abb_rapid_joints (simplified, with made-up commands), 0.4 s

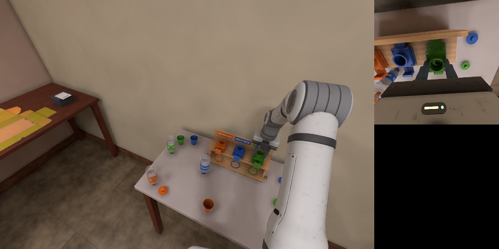R joints 9 44 94 0 43 7, 633 -94 179, -1 0 -100, -29 -96 0, 38. Torso joints 576. Base. Camera 8 165 856, 75 14 -65, 19 -98 0
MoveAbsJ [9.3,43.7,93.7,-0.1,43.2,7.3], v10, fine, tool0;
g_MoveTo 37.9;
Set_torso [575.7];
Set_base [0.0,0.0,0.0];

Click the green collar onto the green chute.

MoveAbsJ [9.7,45.5,91.7,-0.2,43.2,7.2], v40, fine, tool0;
g_MoveTo 28.0;
